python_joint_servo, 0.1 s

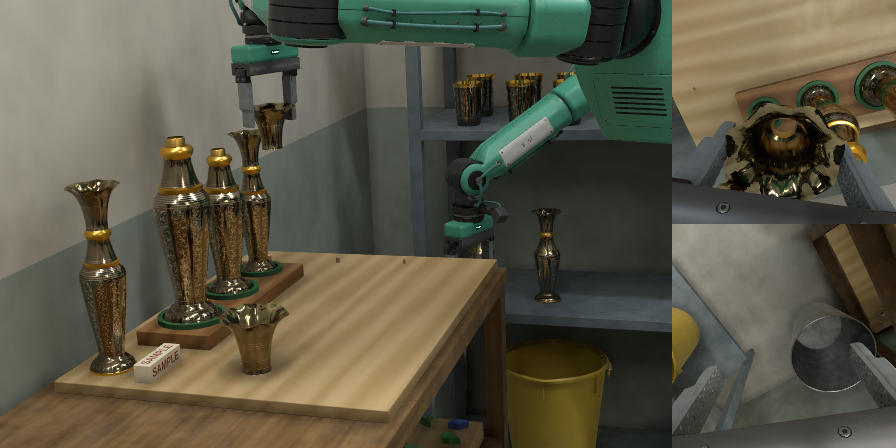R joints 64 26 -105 82 -112 62 -116, 561 -127 746, 0 0 -100, 0 100 0, 110. L joints 102 60 -97 98 96 -93 35, 591 381 1151, 0 1 -100, 3 100 0, 82. Torso joints 739. Base. Camera -692 1599 1394, 67 -71 -24, -74 -67 -6
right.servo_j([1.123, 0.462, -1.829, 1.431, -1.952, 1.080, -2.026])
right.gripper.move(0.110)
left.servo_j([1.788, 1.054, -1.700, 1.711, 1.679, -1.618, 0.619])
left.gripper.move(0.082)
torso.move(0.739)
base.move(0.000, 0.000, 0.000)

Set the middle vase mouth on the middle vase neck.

right.servo_j([1.119, 0.459, -1.830, 1.425, -1.953, 1.077, -2.027])
left.servo_j([1.824, 1.056, -1.698, 1.592, 1.686, -1.664, 0.500])
left.gripper.move(0.072)
torso.move(0.742)
